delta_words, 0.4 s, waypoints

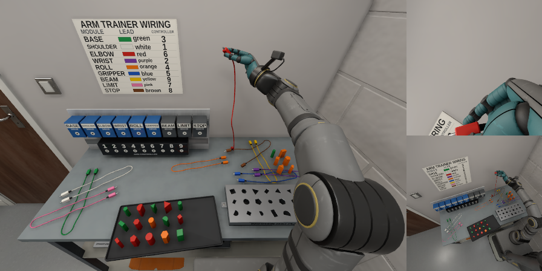R 82 118 564, -90 -32 28, 30 0 95, 0, tips 3 31 103, 15 48 105, 5 38 53. Base. Camera 667, 0 63 77, 100 0 0

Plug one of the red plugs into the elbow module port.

R right 0 open 1t510511497i500489496m500500501 B500500500
